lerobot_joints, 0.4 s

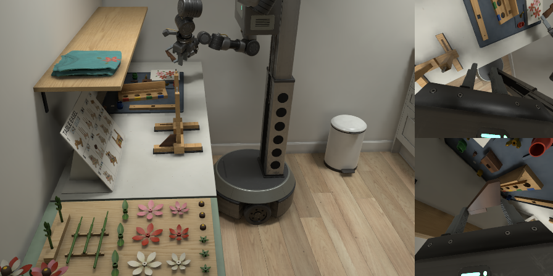R joints -11 1 -23 123 17 -45 -61, 492 -129 976, 89 18 -42, -44 57 -70, 73. L joints 118 -4 126 120 72 13 -49, 437 330 1106, 6 -40 -91, -55 -78 31, 30. Torso joints 870. Base. Camera 458 2103 1734, -7 -86 -51, -100 7 1
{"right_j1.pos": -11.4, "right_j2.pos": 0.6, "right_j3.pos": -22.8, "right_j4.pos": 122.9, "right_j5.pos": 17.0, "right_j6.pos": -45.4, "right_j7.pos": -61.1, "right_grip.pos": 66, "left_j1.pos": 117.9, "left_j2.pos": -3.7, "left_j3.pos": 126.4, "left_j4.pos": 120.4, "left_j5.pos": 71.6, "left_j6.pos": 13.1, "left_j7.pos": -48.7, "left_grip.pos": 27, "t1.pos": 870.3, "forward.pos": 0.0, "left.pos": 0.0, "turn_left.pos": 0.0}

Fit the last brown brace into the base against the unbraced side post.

{"right_j1.pos": -6.8, "right_j2.pos": 2.2, "right_j3.pos": -32.5, "right_j4.pos": 120.6, "right_j5.pos": 8.9, "right_j6.pos": -43.6, "right_j7.pos": -72.5, "right_grip.pos": 57, "left_j1.pos": 119.5, "left_j2.pos": -7.7, "left_j3.pos": 135.1, "left_j4.pos": 113.8, "left_j5.pos": 72.5, "left_j6.pos": 13.5, "left_j7.pos": -48.1, "left_grip.pos": 27, "t1.pos": 869.9, "forward.pos": 0.0, "left.pos": 0.0, "turn_left.pos": 0.0}
